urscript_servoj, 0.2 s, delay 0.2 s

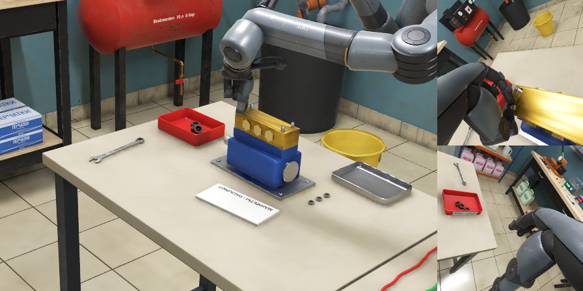R joints 9 10 -18 135 -2 -106 22, 479 -175 263, 0 0 -100, 100 0 0, 96, tips 17 -13 122, 29 106 123, 6 107 125, -18 107 121. L joints 44 51 -43 85 97 -71 -59, 591 184 143, -1 0 -100, -6 100 1, 1, tips 16 -33 107, 25 -57 109, 6 -44 67, -13 -41 60. Torso joints 740. Base. Camera 634 1745 787, 0 -90 -43, -100 -3 5
servoj([0.1588, 0.1686, -0.3084, 2.3558, -0.0287, -1.8450, 0.3820]) # right
rq_move(0) # right
set_thumb([0.017, -0.013, 0.122]) # right
set_index([0.029, 0.106, 0.123]) # right
set_middle([0.006, 0.107, 0.125]) # right
set_ring([-0.018, 0.107, 0.121]) # right
servoj([0.7655, 0.8916, -0.7463, 1.4857, 1.6890, -1.2371, -1.0216]) # left
rq_move(254) # left
set_thumb([0.016, -0.033, 0.107]) # left
set_index([0.025, -0.057, 0.109]) # left
set_middle([0.006, -0.044, 0.067]) # left
set_ring([-0.013, -0.041, 0.060]) # left
set_torso([0.740])
set_base([0.000, 0.000, 0.0000])

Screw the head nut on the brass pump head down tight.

servoj([0.1595, 0.1682, -0.3072, 2.3554, -0.0272, -1.8459, 0.3815]) # right
servoj([0.8122, 0.8429, -0.7520, 1.3902, 1.7349, -1.3395, -1.1836]) # left
rq_move(234) # left
set_thumb([0.015, -0.027, 0.107]) # left
set_index([0.026, -0.062, 0.109]) # left
set_middle([0.006, -0.044, 0.069]) # left
set_ring([-0.013, -0.040, 0.061]) # left
set_base([0.000, 0.000, 0.0002])
